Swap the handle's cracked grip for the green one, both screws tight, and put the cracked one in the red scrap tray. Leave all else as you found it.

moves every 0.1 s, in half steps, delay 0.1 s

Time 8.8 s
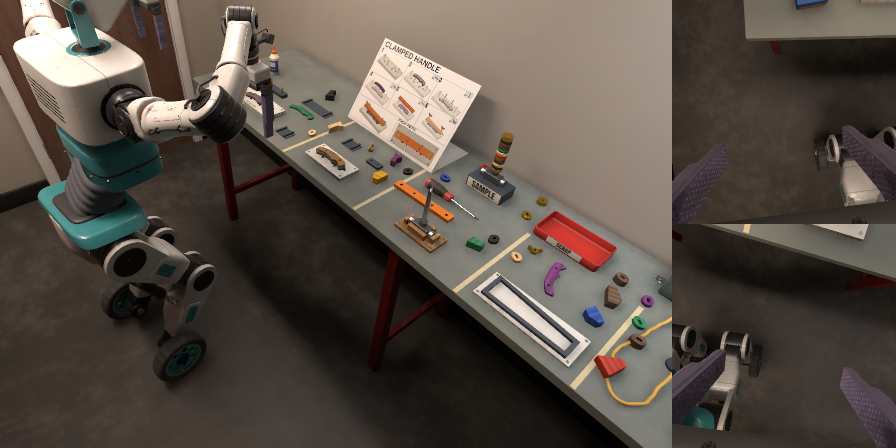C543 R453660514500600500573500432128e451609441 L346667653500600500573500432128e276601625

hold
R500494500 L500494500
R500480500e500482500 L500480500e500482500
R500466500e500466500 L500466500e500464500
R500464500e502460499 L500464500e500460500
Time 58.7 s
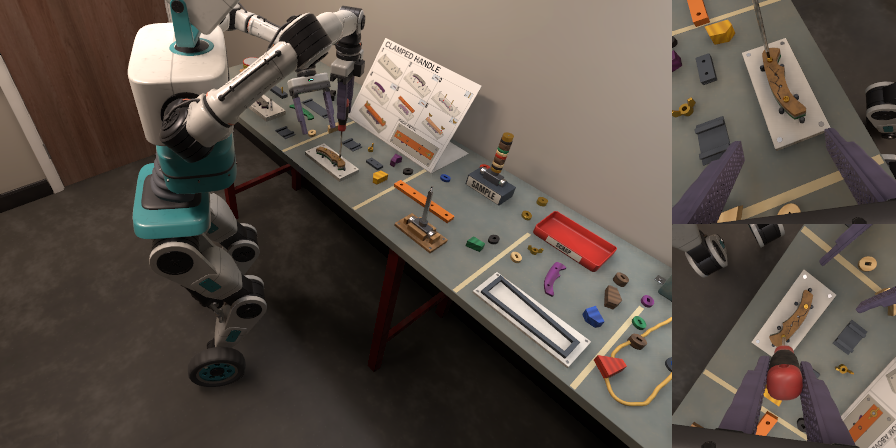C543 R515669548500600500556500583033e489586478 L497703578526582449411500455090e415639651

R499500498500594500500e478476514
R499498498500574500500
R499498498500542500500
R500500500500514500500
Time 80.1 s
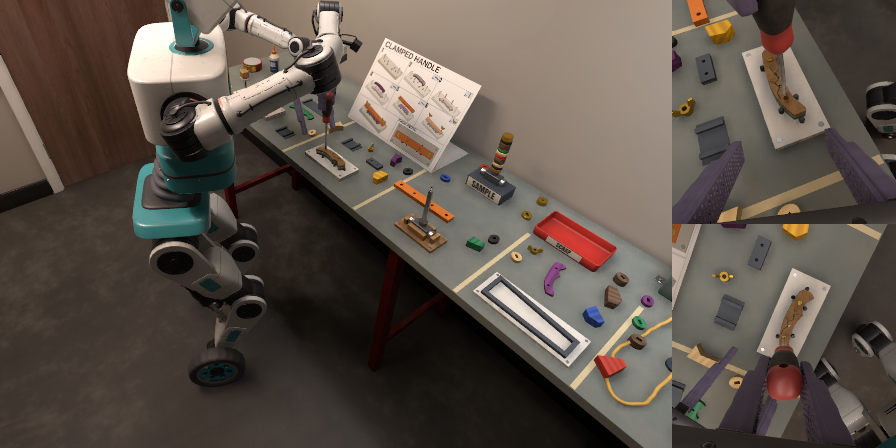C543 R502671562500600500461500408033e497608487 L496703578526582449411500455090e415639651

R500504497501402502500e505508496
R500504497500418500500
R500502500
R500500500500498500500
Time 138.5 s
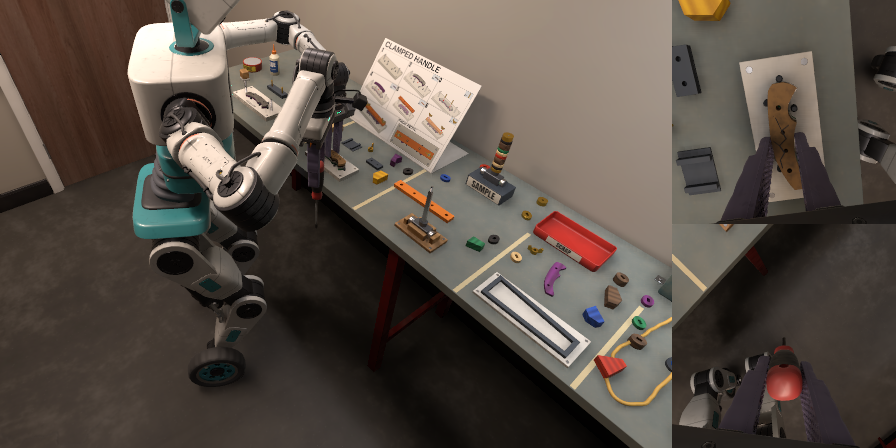C543 R498659458500600500478500402033e471618393 L507709556500600500423500436025e467636619

L498468501
L500460500
L500458500
L500460500e498472501
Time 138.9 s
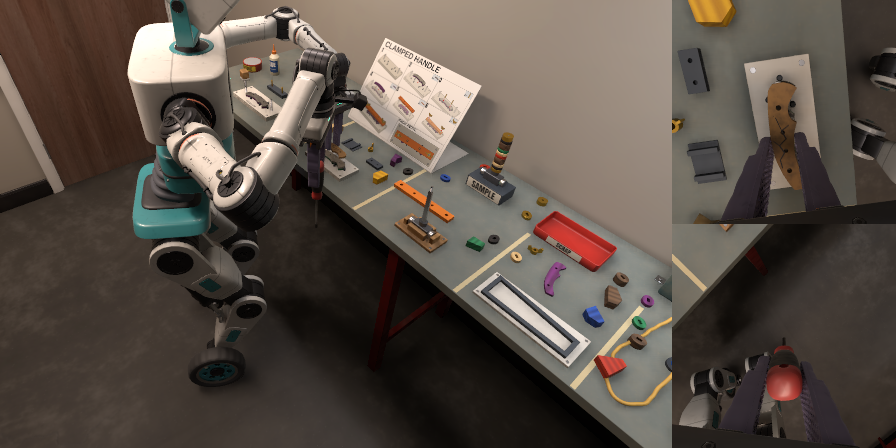C543 R497659458500600500478500402033e471618393 L507701556500600500423500436025e467632619

L500466500
L500478500
L500490500
hold
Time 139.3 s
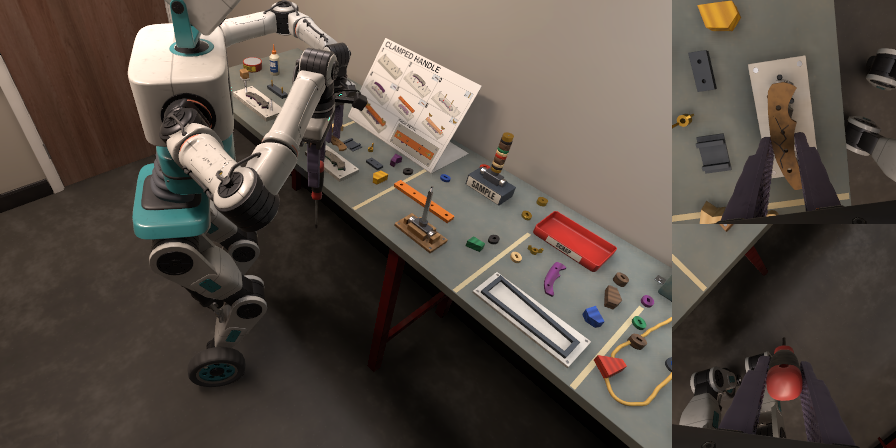C543 R497659458500600500478500402033e471619393 L507696556500600500423500436025e467628619

hold
hold
B500500498
B500500491
B500500482
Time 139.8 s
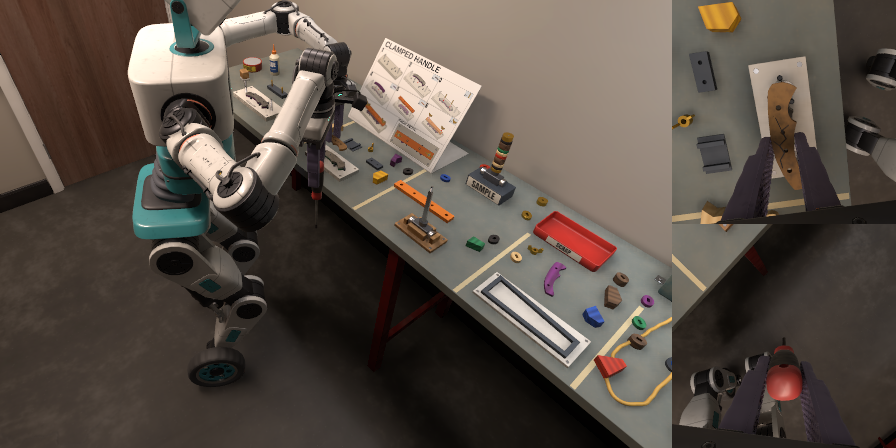C543 R497659457500600500478500402033e471618393 L507695556500600500423500436025e467628619

B500500473
R499500498 B500500465
B500500456
L502498499 B500500449
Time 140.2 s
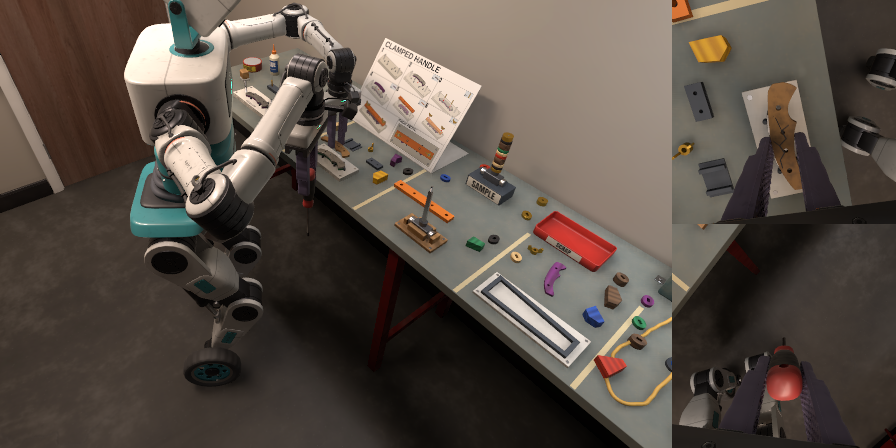C543 R490659447500600500467500406033e456619386 L511695544500600500416500445025e479628611

B500500442
B500500436
R499500498 L499500498 B500500431
R499500498500502500500 L499500498499502498500 B500500427
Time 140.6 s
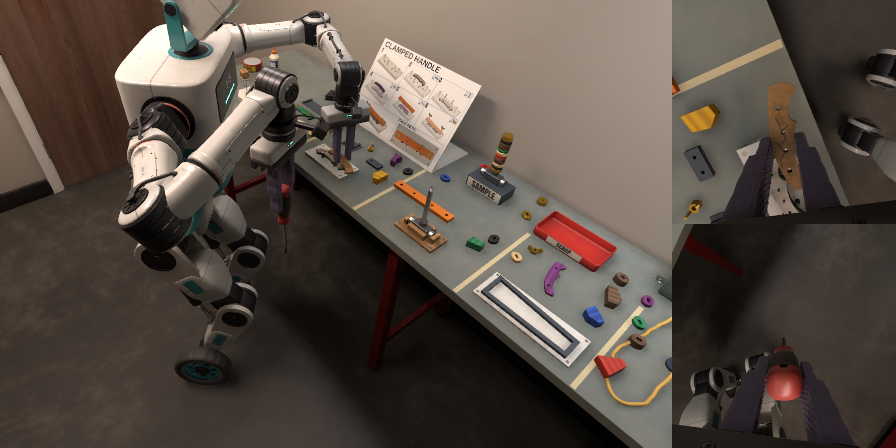C543 R478659434500600500452500412033e438619380 L515695526500600501409500460025e492628600

B500500423
B500500421
B500500420
B500500421
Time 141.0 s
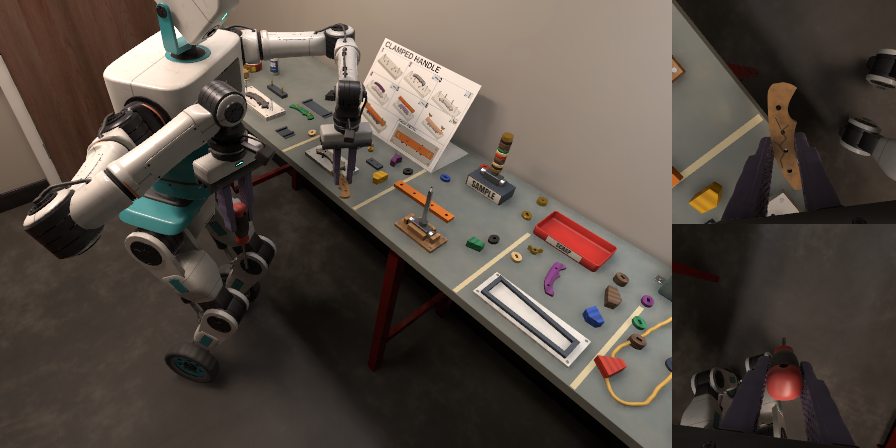C543 R457659418500600500432500427033e406619376 L515695499500600500401500483025e510628577

L500500500 B500500422
B500500424
B500500427
R500498500 B500500431
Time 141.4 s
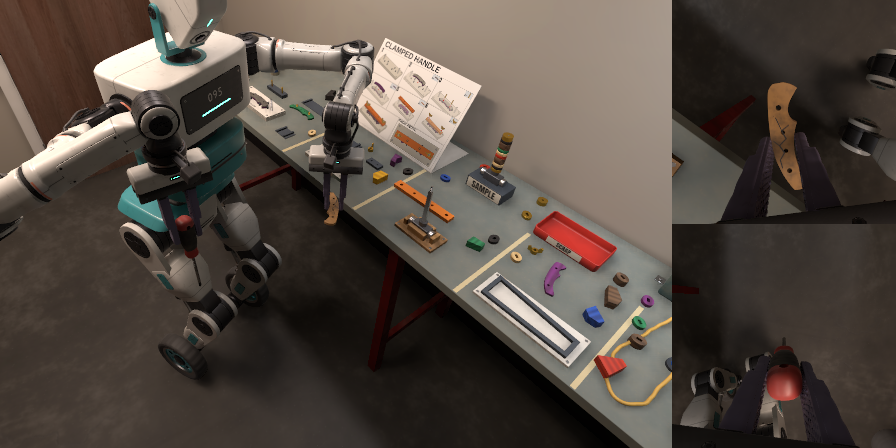C543 R430659408500600500415500447033e365619381 L507695470500600500400500510025e524628543

B500500437
B500500443
B500500450
L501500502 B500500457
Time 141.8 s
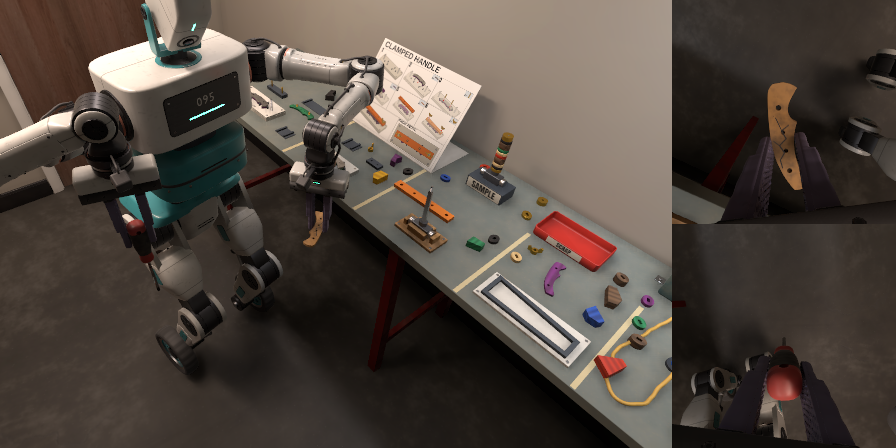C543 R411659405500600500407500463033e342619391 L497695452500600500404500528025e527628522

B500500466
R501500502 B500500475
R503500500 B500500484
R503500500500498500500 L501500502501498502500 B500500492
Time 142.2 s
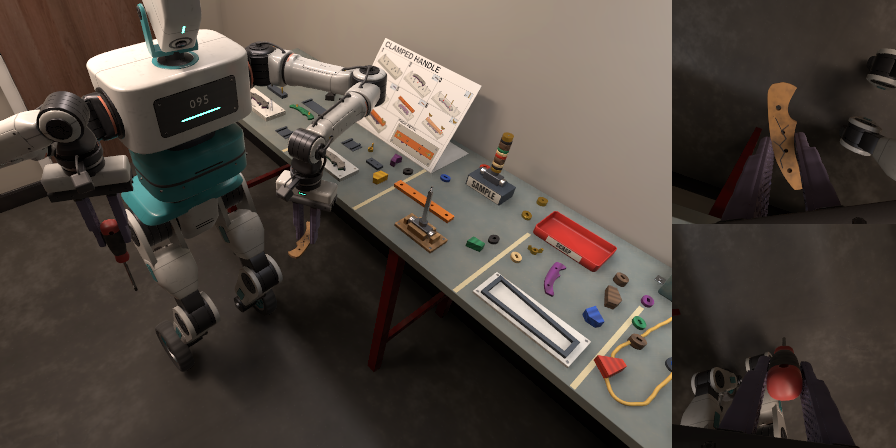C543 R402659405500600500404500471033e332619396 L492695445500600500407500536025e527628512

B503500498
B510500500
B519500500
B527500500
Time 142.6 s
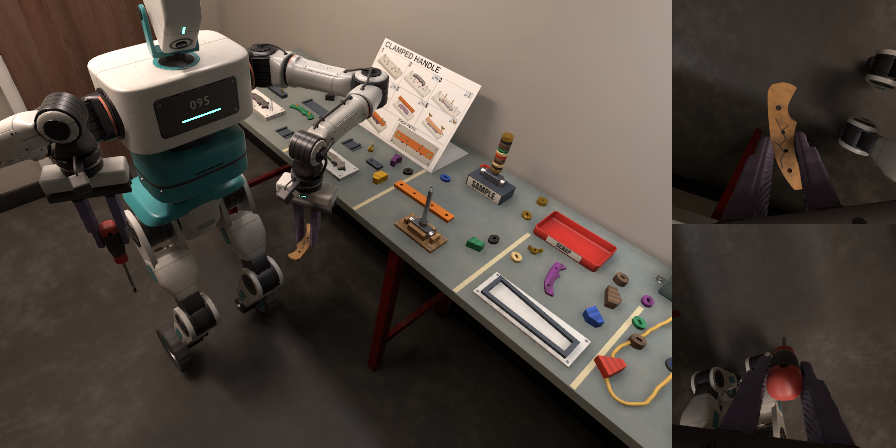C543 R403658403500600499404500471033e333619395 L494695443500600500406500535025e529628510

B534500500
B541500499
B548500499
B554500499
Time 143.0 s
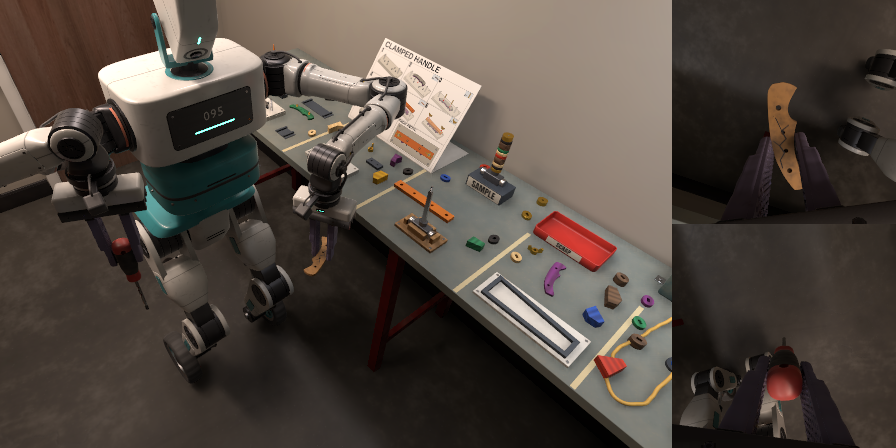C543 R414659391500600499404500471033e343619384 L505695431500600500406500535025e538628499

B559500500
B563500500
B566500499
B568500499
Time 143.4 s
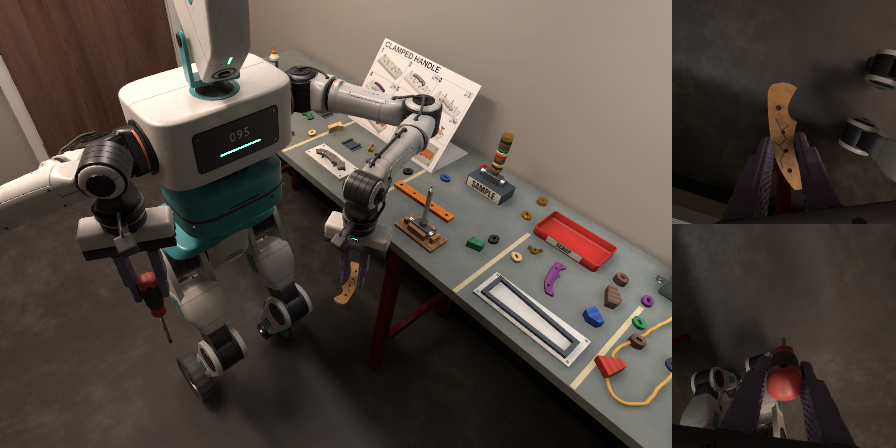C543 R434659368500600500404500471033e365619360 L525695408500600500406500535025e560628474

B569500499
B569500499
B568500499
B566500500
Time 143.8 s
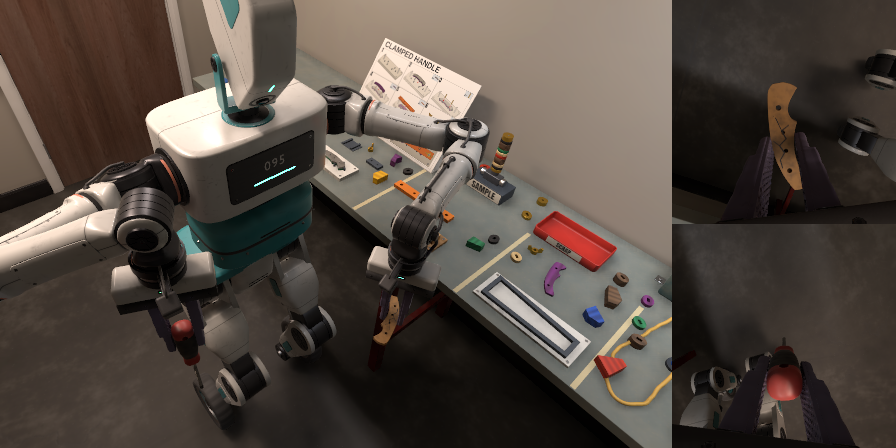C543 R452659348500600500404500471033e380619343 L543695388500600500407500536025e576628457

B564500500
B560500499
B555500499
B550500500
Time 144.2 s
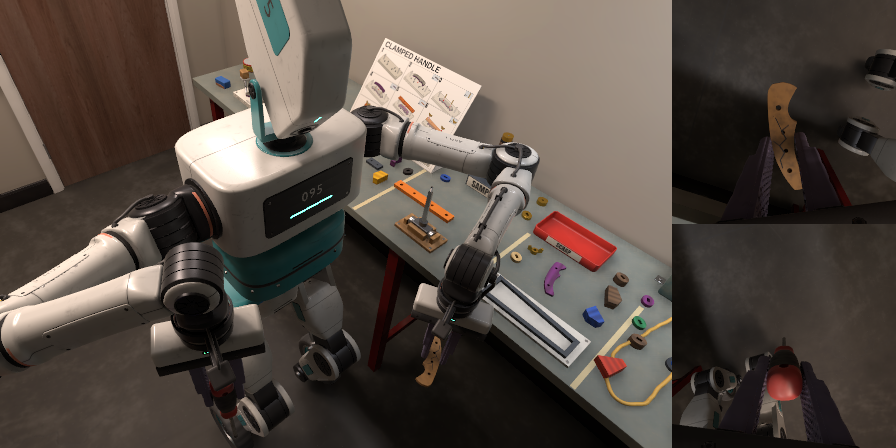C543 R472659325500600500404500471033e403619317 L563695365500600501407499536025e599628431

B544500500
B536500499
B529500499
B521500500
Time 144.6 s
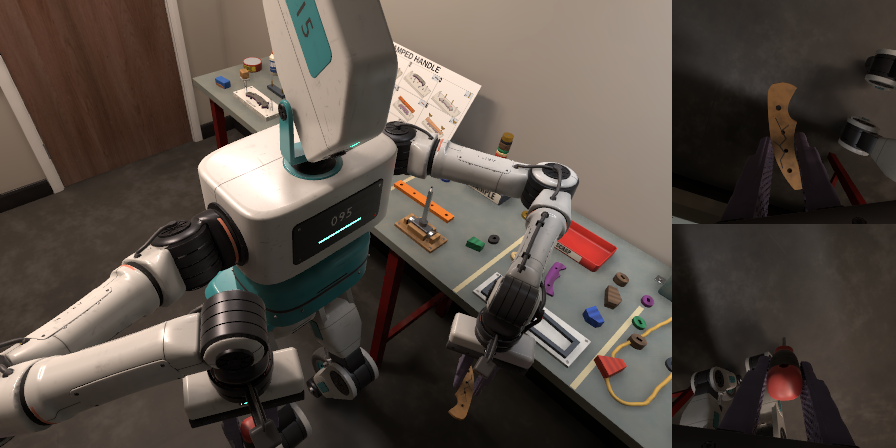C543 R483659313500600500404500472033e414619305 L574695352500600501407499536025e610628418

B513500500
hold
hold
hold
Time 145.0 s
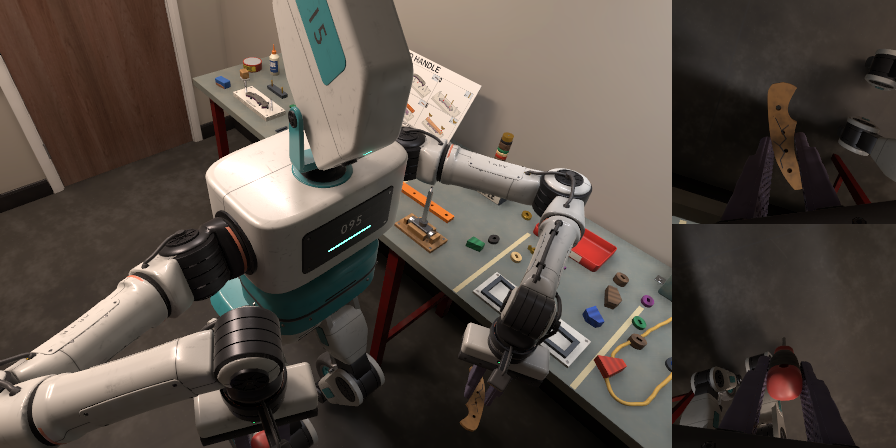C543 R485659310500600500404500472033e416619302 L576695350500600500407500536025e612628415

hold
hold
hold
hold
L508500509500498500500
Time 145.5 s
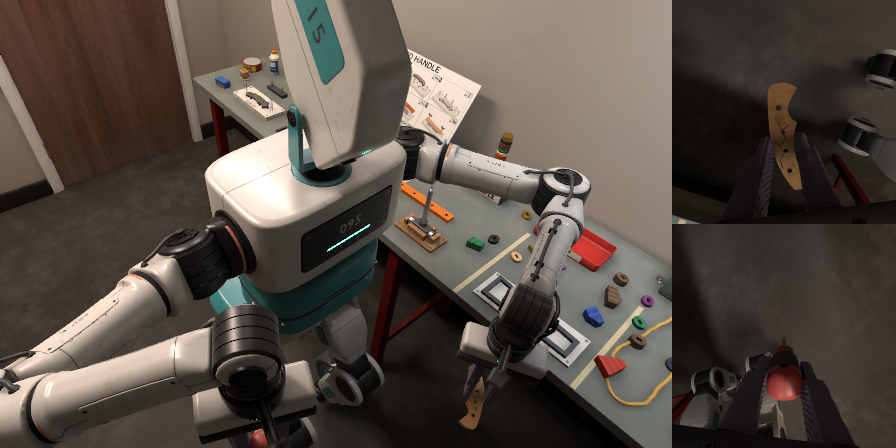C543 R485659310500600500404500472033e416619302 L576695350500600500407500536025e612628415

L517500520500496500500
L530500538500490500500
L544502554500486500500
L557502570500484500500
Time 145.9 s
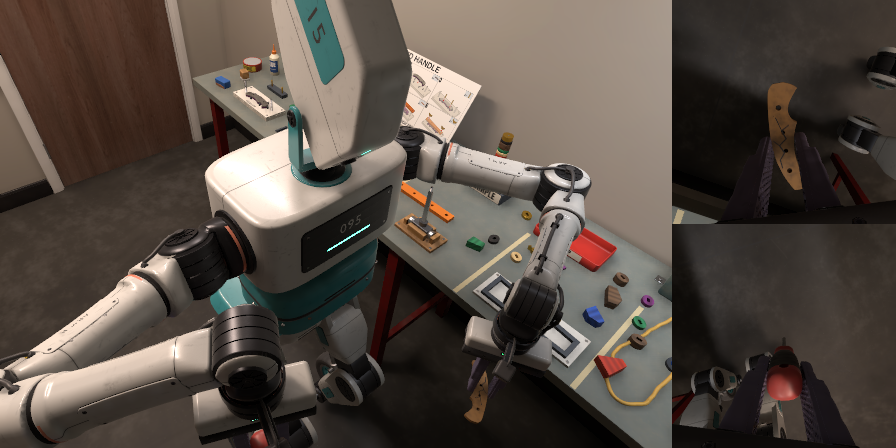C543 R485659310500600500404500472033e416619302 L580695354500600500405500532025e615628421

L563502580501482502500
L566502583503480500500e519500599
L566502583503480500500e511496599
L568502582502480499500
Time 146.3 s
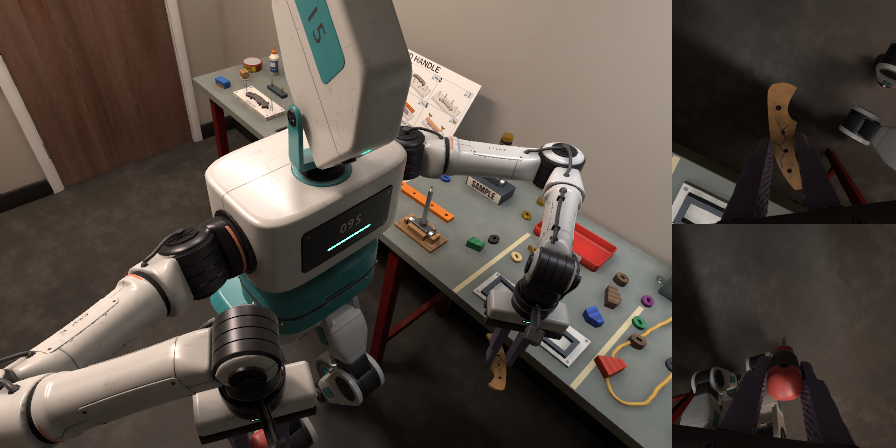C543 R485659310500600500404500472033e416618302 L595696373500600500401500517025e620629447

L568502582502480499500
L568502582502480499500
L566502583503480500500
L567502585503480500500
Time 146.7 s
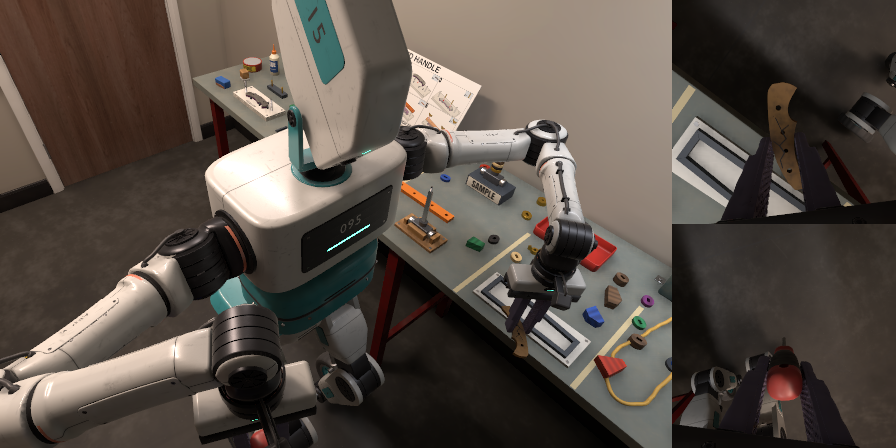C543 R485659310500600500404500472033e416619302 L610696392500600500400500502025e618631469

L569502583500480500500
L568502582500480500500
L568502582502480499500
L568502582502480499500
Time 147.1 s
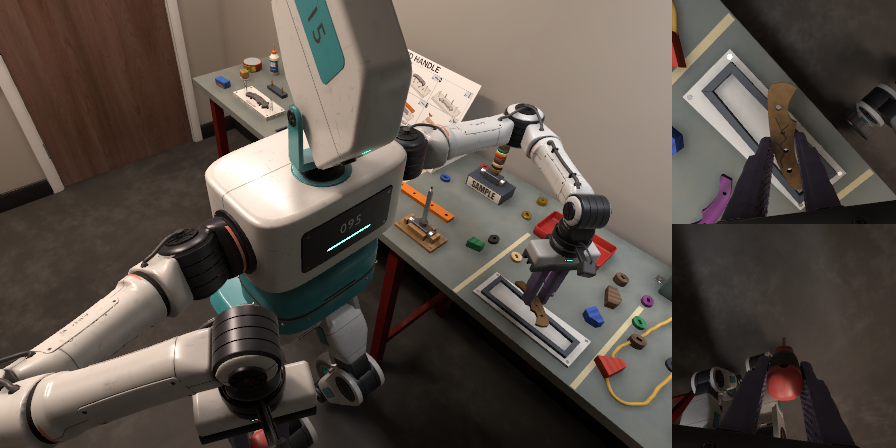C543 R485659310500600500404500472033e416619302 L623697408499600500401499488025e613631483

L568502582502480499500
L568502582502478499500
L568502582502480499500
L568500582502480499500
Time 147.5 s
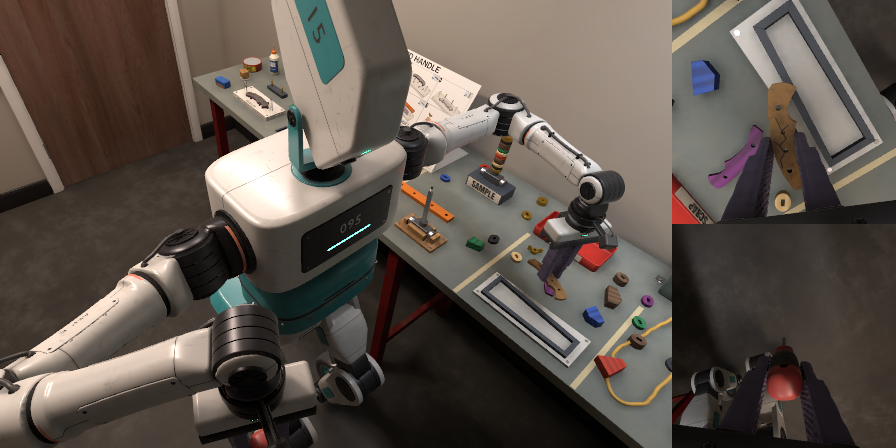C543 R485659310500600500404500472033e416619302 L639697429499600500404499471025e605632496

L569500583502480499500
L566502583500480497500
L566502583500480497500
L568502582502480499500
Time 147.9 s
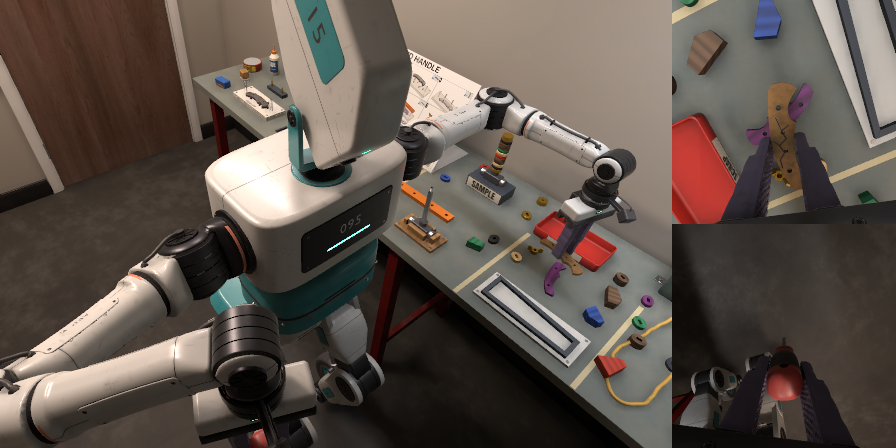C543 R485659310500600500404500472033e416619302 L654697447499600500410500456025e601632501

L568502582502480499500
L566504580502480499500
L562506576502482499500
L552512561502484499500
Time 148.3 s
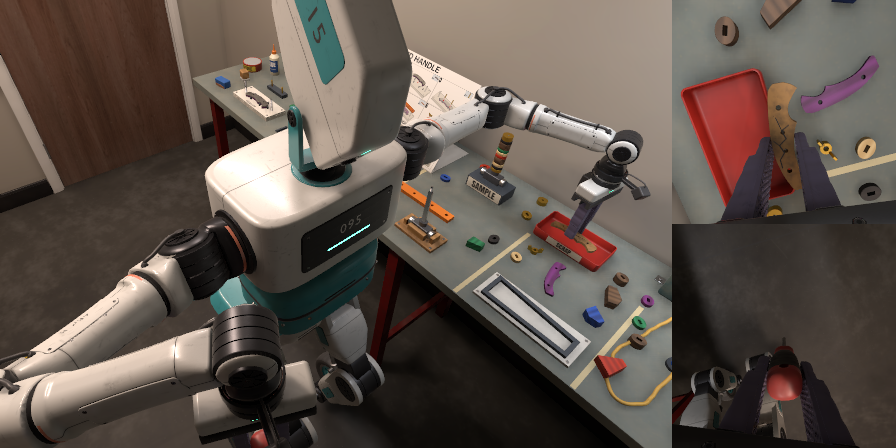C543 R485659310500600500404500472033e416619302 L668698466499600500418499443025e602632499

L539516543500488497500
L524516524
L510512512502498499500
L503506503
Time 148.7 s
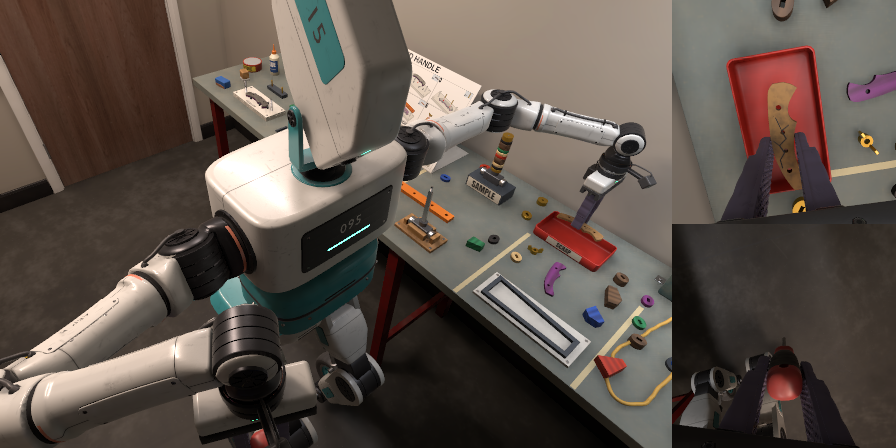C543 R485659310500600500404500472033e416619302 L675701475500600500422500437025e604632497

hold
hold
L500506500
L502514499
